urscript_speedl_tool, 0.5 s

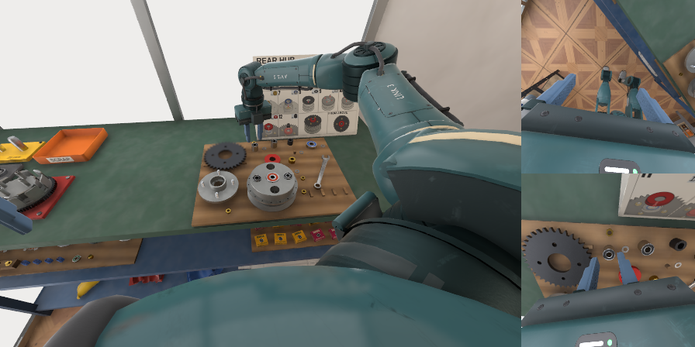R -24 415 573, 0 100 0, 93 0 37, 33. L -353 223 86, 0 100 0, 79 0 62, 110. Base. Head -38 47. Camera 484, 0 73 69, 100 0 0

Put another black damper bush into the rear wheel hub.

speedl(in_tool([-0.006, 0.003, 0.051, 0.00, 0.00, 0.00]), a=5) # right
rq_move(178) # right
speedl(in_tool([0.000, 0.000, 0.000, 0.00, 0.00, 0.00]), a=5) # left
rq_move(0) # left
set_base([0.000, 0.000, 0.000])
set_head([0.00, 0.00])
